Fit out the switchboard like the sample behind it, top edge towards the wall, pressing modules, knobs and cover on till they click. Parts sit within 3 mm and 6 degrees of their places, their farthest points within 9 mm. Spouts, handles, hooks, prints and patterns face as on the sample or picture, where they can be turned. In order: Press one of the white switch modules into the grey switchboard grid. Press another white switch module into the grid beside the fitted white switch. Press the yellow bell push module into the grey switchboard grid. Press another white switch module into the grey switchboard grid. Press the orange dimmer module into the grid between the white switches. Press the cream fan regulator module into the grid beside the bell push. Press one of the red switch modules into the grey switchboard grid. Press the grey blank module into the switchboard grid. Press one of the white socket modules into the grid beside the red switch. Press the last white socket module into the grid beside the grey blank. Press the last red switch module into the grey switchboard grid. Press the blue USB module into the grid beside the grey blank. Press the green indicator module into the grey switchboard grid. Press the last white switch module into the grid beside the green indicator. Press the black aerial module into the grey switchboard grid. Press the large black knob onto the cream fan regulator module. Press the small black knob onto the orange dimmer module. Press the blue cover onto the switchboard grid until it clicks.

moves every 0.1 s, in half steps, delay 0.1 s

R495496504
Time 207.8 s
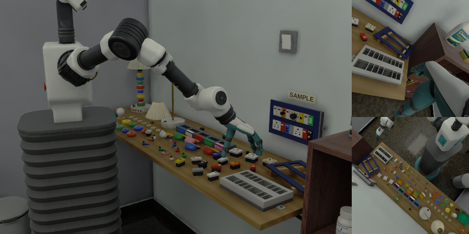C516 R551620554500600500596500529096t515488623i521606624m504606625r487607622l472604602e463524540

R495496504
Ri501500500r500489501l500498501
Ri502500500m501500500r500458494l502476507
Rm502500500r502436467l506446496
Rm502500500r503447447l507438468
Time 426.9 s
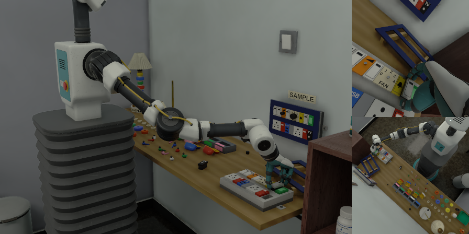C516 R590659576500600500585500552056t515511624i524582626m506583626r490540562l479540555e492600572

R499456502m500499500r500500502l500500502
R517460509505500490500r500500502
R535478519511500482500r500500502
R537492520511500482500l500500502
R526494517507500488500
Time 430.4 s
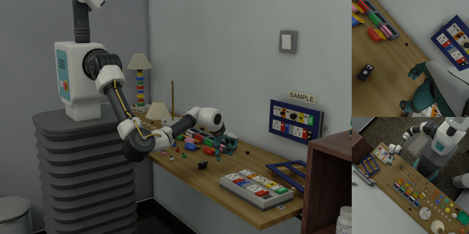C516 R545651630504600503566495575061t514508625i524585626m507585626r490540566l479539560e465615562

R422502575499486502500
R428508567497488503500
R443524554497490505500
R458536542497492505500
R478534523
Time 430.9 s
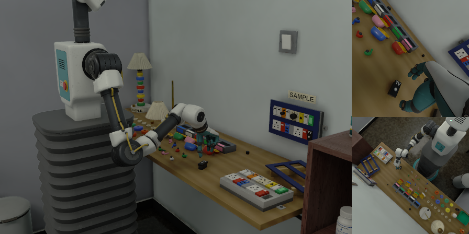C516 R528655646502600501558498581061t514508625i524585626m507585626r490540566l479539560e452631583

R492520509499498502500
hold
hold
R499498502
hold
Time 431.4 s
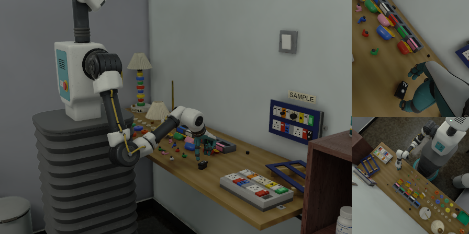C516 R526659647500600500557500582061t514508625i524585626m507585626r490540566l479539560e448634589

hold
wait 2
R501498502
R502498501
R501498502
hold
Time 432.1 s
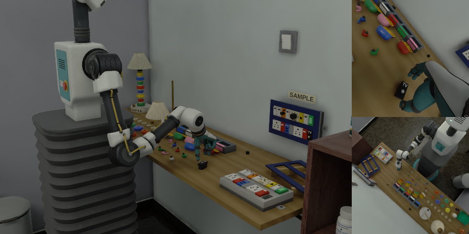C516 R526659648500600500557500582061t514508625i524585626m507585626r490540566l479539560e449634589

hold
R499514502
R497528503498502501500
R496534501
R499526502500500500500
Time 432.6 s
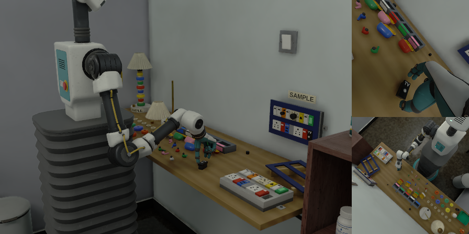C516 R526663648500600500557500582061t514508625i524585626m507585626r490540566l479539560e447634590

R498520501
R499512502
R499506502
hold
hold
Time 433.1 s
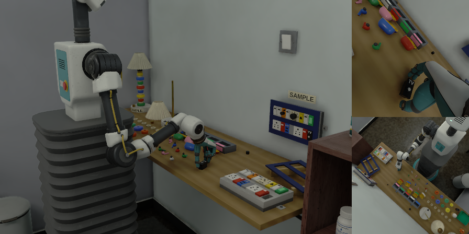C516 R526667648500600500557500582061t514508625i524585626m507585626r490540566l479539560e445635591

hold
Rt501504500i500496500m500495500
hold
Rt500504500i500496500m500495500
Rt500504500i500495500m500495500
Rt500504500i500495500m500494500
Rt500504500i500495500m500494500
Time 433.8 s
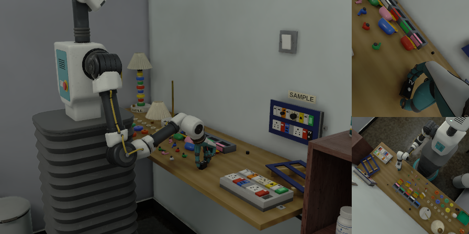C516 R526667648500600500557500582052t515513625i524580626m506579626r490540566l479539560e445635591

Rt500504500i500495500m500494500
Rt500499500i500495500m500499500
Ri500494500
Rt500507499i500497499m500496498l500500499
Rt501517498i499496499m500492498r500500497l500500498
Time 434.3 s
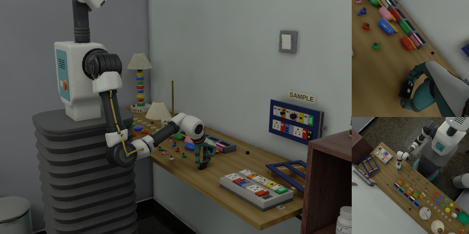C516 R526667648500600500557500582046t515513625i524574626m506574626r490540566l479539560e446635591

Rt502523496i499494498m500490497l501500497
R498488501i499492498r500500497
R498470501i499490498m499489497r500500497l501501497
R499448502r500500497
R499430502l500500498
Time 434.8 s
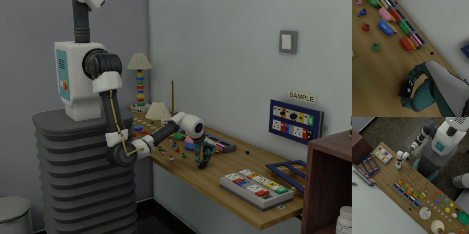C516 R526665647500600500557500582043t515516624i524574625m507574625r490540563l479539557e446634590

R509430495500502500500r500500497l500500498
R527444479500504500500
R551464460500506500500t501520497r500501497l500501498
R570480440500510500500
R580490426500512500500
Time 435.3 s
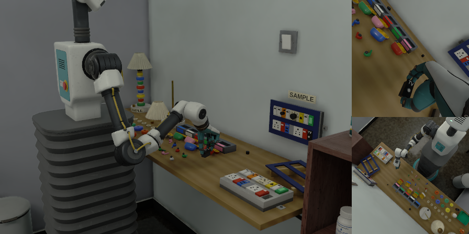C516 R531651644500600500559500581043t516516624i523574625m506573625r490540559l479540553e456629582

R581494420500512500500t500520496r499501498l500501499
R576496417500514500500
R571498414500514500500
R568498411500514500500
R566498405499512498500r500502499l500501499
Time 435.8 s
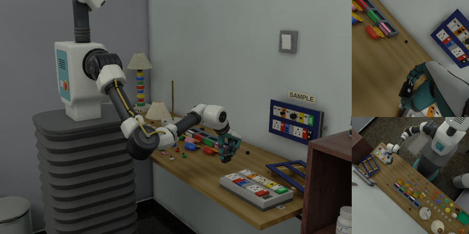C516 R551650623499600500568500574043t515515624i523574625m506573625r490542556l478541552e469612561

R561496403499512498500
R556496400499512498500
R551496397500514500500
R546498395500514500500
R540496394498512499500
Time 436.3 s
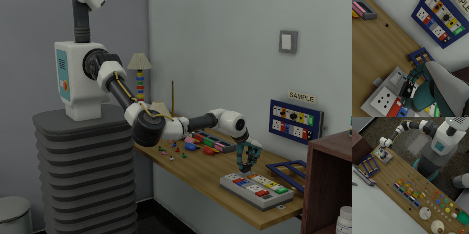C516 R567650598500600501576500566043t515515624i523574625m506573625r490543555l478542551e475595550

R535496394498512499500
R529498395500512500500
R524500399500512500500
R519506415500510500500
R512514436498508499500
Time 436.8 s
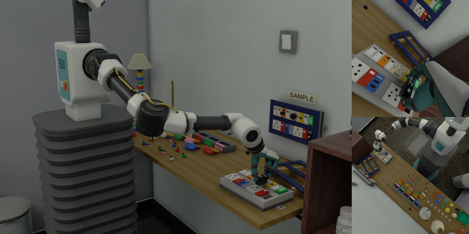C516 R576651570500600501582500557043t515515624i523574625m506573625r490543555l478542551e479586547

R505516461
R499506484
R498498499500500500500
hold
hold
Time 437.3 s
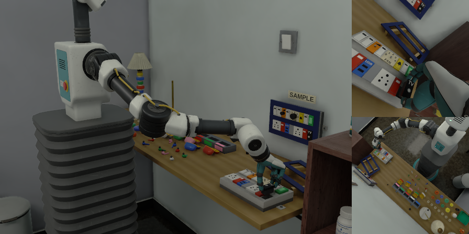C516 R578653560500600500584500554043t515515624i523574625m506573625r490543555l478542551e480588549

hold
hold
R494494502
hold
hold
hold
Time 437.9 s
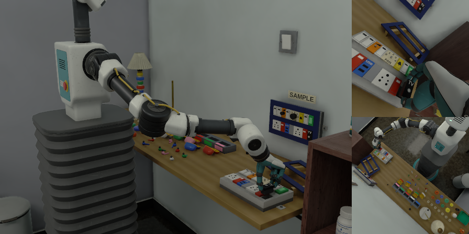C516 R578653560500600500584500554043t515515624i523574625m506573625r490543555l478542551e480587549

hold
R499500504
R502504506500498500500
R502508506500496500500
R499506502
R497508503
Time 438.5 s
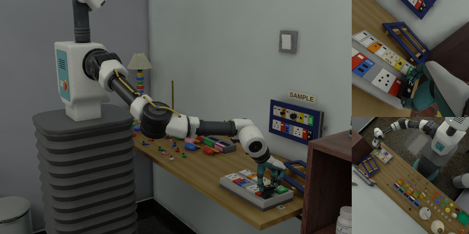C516 R579655561500600500583500556043t515515624i523574625m506573625r490543555l478542551e481590551

R496508501
R496508501
R496508501
R497508503
R497508503
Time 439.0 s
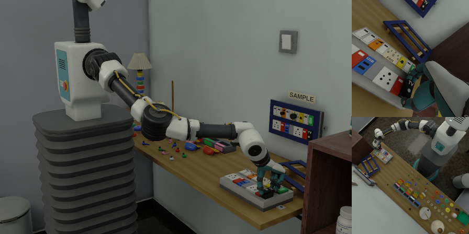C516 R578658561500600500583500556043t515515624i523574625m506573625r490543555l478542551e481592553

R499508502
R497508503
hold
R496504501
hold
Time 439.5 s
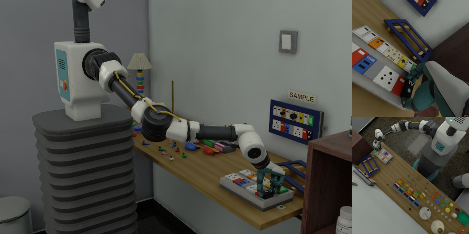C516 R579660561500600500583500556043t514515624i523573625m506573625r490543555l478542551e482594554

hold
hold
R497496503
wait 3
Rt501512498i500495499m500493498
Rt500502500i500499500m500499500
Rt500498500i500502500m500502500
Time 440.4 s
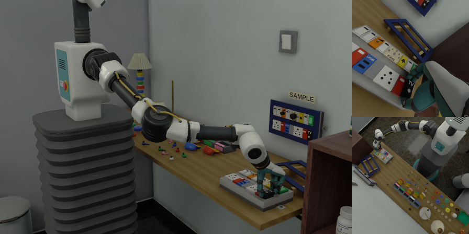C516 R579660561500600500583500556044t514514624i523574625m506573625r490543555l478542551e482594555

Rt500497500i500504500m500504500
Rt500495500i500507500m500509500r500499501l500499501
Ri500507500r500499502
Rt501499500m500505500r500498506l500499504
Rt501502500i500502500r500499504l501498506
R498488501r500498507
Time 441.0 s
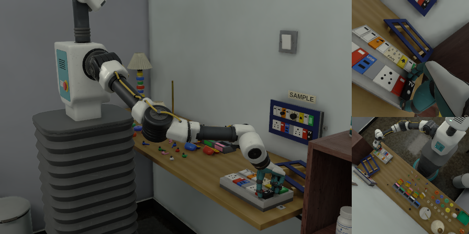C516 R579660561500600500583500556058t514509624i523582625m506582626r490542558l478541552e482594555

R496466501r500499505l500500503
R504456505499500498500r500499505l500500502
R524466516502500493500r500500502
R537486525506500492500r500500501
R534496523506500492500l501500501
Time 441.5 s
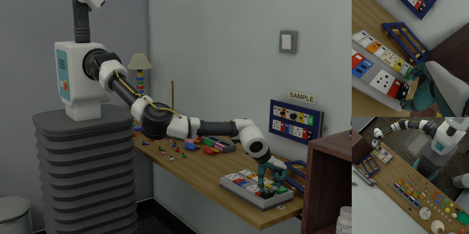C516 R581654562502600501583498556056t515512624i523582625m506582626r490540566l478540558e482591553

R522498517505500494500
R509502508
R499508504l500499501
R496518501
R496524501
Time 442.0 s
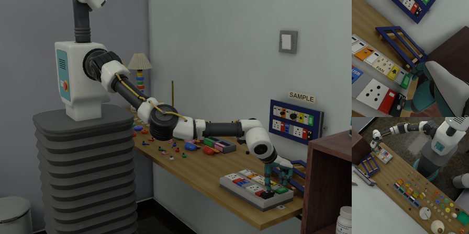C516 R587655565505600504583493555056t515512624i523582625m506582626r490540566l479539559e487595561

R495528504
R495530504
R494528502t499499500
hold
Rt499499501
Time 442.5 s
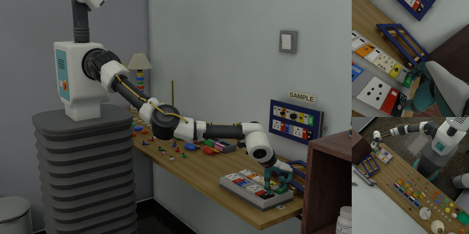C516 R587659565505600504583494555055t516512624i523582625m506582626r490540566l478539560e489596565

hold
Rt498503501i500496500m500496500
R495508504t499504500i500495500m500495500
R495492504t499504500i500495500m500495500
R497482503501500498500t500504500i500495500m500495500
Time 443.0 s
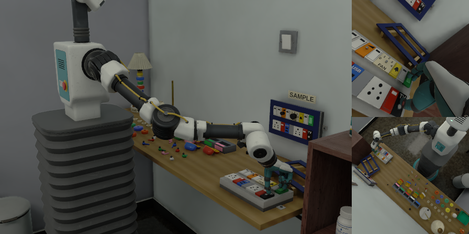C516 R586659565504600503583495555050t515514624i523579625m506579626r490540566l478539560e489596565

R499472504499500498500t500504500
R493466519498500501500t500505500m500497499l500500499
R489462539498498501500t500501500m500499500l501500500
R484470565499498502500t500506499i500497500m500497499l501500499
R482482587499496502500t500499500i501500500m500501500l501500500
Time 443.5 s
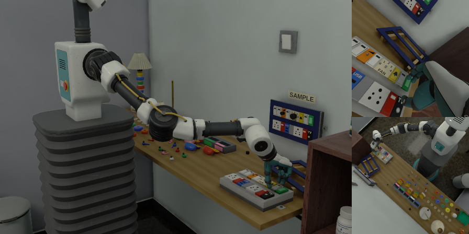C516 R586653569504600503583495556040t515520624i523574625m506574625r490540566l478539559e486595560

R480492600499496502500t500499500i500501500m500501500
R480496602499496502500i500502500
R479496598499496502500
R481496591499496502500
R484496574499498502500
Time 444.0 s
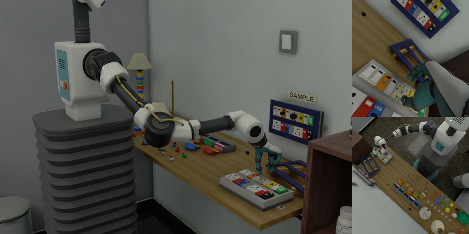C516 R582651592502600501581498559040t515519624i524575625m506575625r490540566l479539559e483603563

R489496555499498502500
R493496531
hold
hold
R498496501
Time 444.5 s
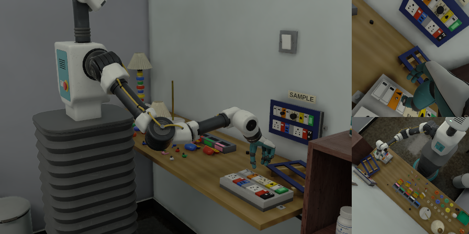C516 R579651604500600500580500560041t515519624i524575625m506575625r490540566l479539559e483608570

hold
B502502503
B507509515
B516520532
B524531548
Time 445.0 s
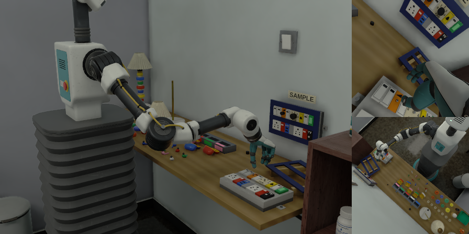C516 R580651608500600501579499561041t515519624i524575625m506575625r490540566l479539559e484608573

B529539559
B530541562
B528538557
B522529546
R497496484500500500500 B514518530
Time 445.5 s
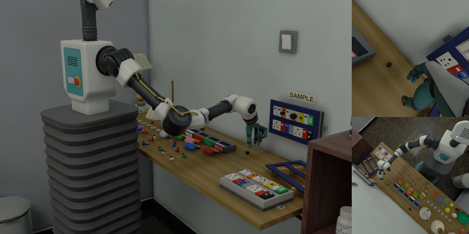C516 R585651670500600500565500576041t515519624i524575625m506575625r490540566l479539559e498608614

hold
hold
hold
hold
hold
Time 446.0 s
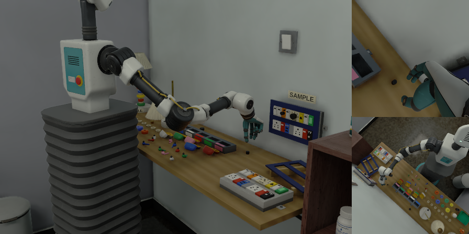C516 R584651682500600500561500579041t515519624i524575625m506575625r490540566l479539559e500608624

hold
hold
hold
hold
hold
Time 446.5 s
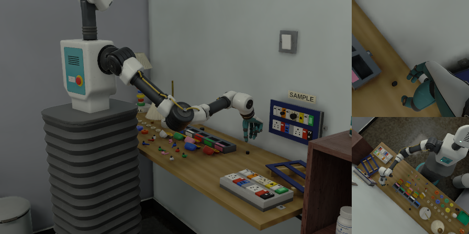C516 R584651684500600500561500579041t515519624i524575625m506575625r490540566l479539559e500608625

R487496520
R474496547500498500500
R460496576500496500500
R451496596500496500500
R448498605500496500500
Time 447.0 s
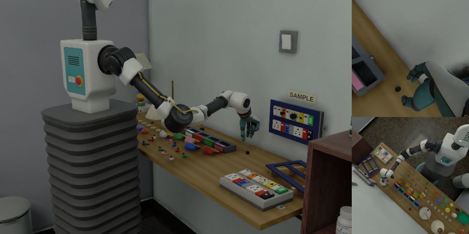C516 R580651691500600500560500580041t515519624i524575625m506575625r490540566l479539559e498612631

R448498605500494500500
R448496605500494500500
R447496603
R447496603499496498500
R445498604499494498500
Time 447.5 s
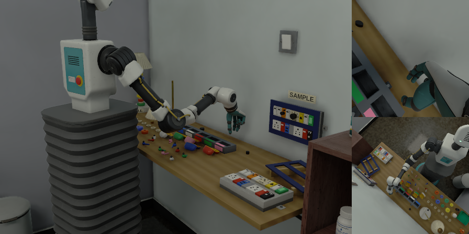C516 R567651718499600500557500582041t515519624i524575625m506575625r490540566l479539559e491621654

R446498606500494500500
R446496606500496500500
R447496603500496500500
R447496603500496500500
R447498603500494500500
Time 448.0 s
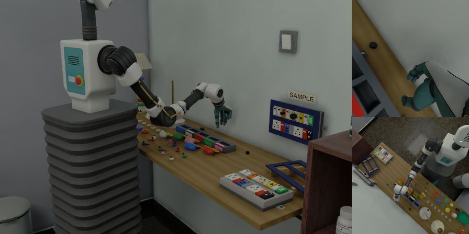C516 R554651745500600500553500585041t515519624i524575625m506575625r490540566l479539559e481621678

R446496606
R447496603501496498500
R447496603501496498500
R449502596502494499500
R453508589
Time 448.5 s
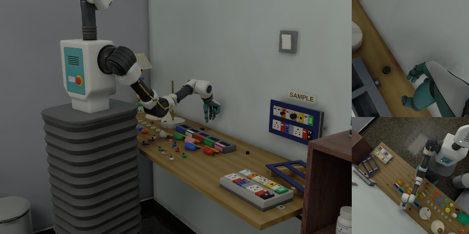C516 R542652771500600500550500587041t515519624i524575625m506575625r490540566l479539559e472614698

R464524569500498500500
R472536552499498498500
R483538526
R494526508
R498512499
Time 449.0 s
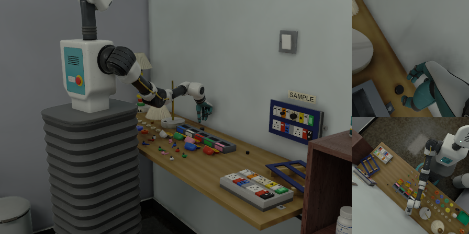C516 R534659788500600499547501588041t515519624i524575625m506575625r490540566l479539559e470605707

hold
hold
hold
hold
R499518502
R499536504
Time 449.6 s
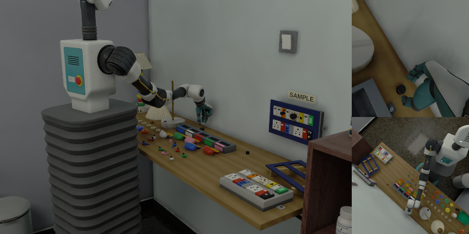C516 R534661788500600500548500588041t515519624i524575625m506575625r490540566l479539559e470606707

R499540502
R498528501
R498518499
R498512499
hold
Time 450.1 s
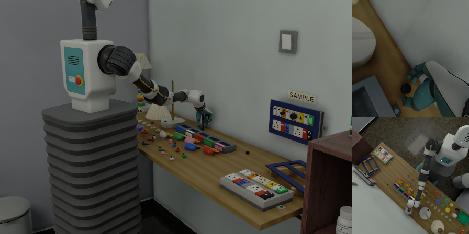C516 R534669788500600500548500588041t515519624i524575625m506575625r490540566l479539559e472603708

hold
hold
Rt500505500i500495500m500495500
hold
hold
Rt500504500i500495500m500495500
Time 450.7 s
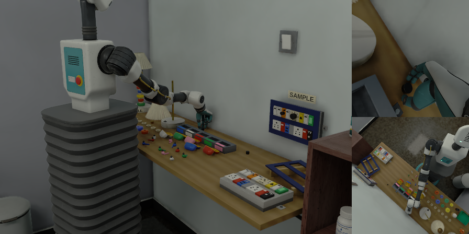C516 R534670788500600500548500588034t515522624i524571625m506571625r490540566l479539559e473602709

Rt500503500m500495500
Rt500503500i500496500
Rt500504500i500495500m500495500
Rt500504500m500495500
Rt500499500i500495500
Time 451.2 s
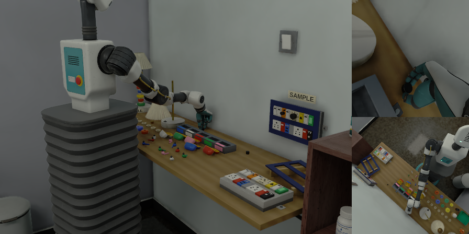C516 R534670788500600500548500588024t515526624i524565625m506565625r490540566l479539559e473602709

Rt500504499i500499499m500499499
Rt500510498i499497499m500498499r500500498l500501498
Rt501517496i499496499m500496498r500500497l500500497
R496486499i499494498m500494497
R496466499i499492498m500492497r500500497l501500497
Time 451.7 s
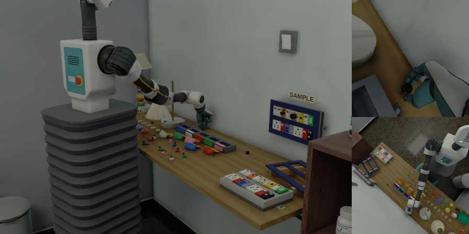C516 R534670788500600500548500588021t515528624i524564625m506564625r490540564l479539558e473602709

R496442499r500500497
R498420501l501501498
R501420489501498502500t502514496r500500497l500500498
R504440470
R512466442500496500500r500501497l500500498
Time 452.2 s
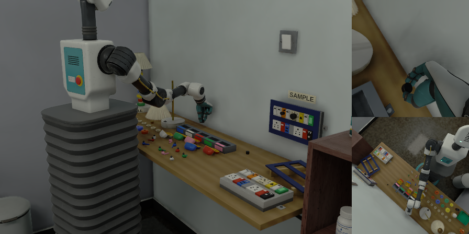C516 R534656788500600500547500588020t515528624i524563625m506563625r490540560l479540554e470605707

R520480419500494500500
R523490408500492500500
R521494408500494500500r500501499l500501499
R517496422500494500500
R514496442
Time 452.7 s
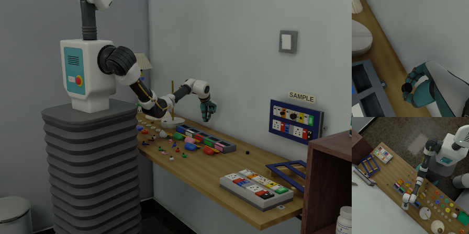C516 R539652768500600501543499590020t516529624i524563626m506563625r490541558l479540552e471617695

R508498464498496501500r499501499l500501499
R501498483
hold
hold
hold
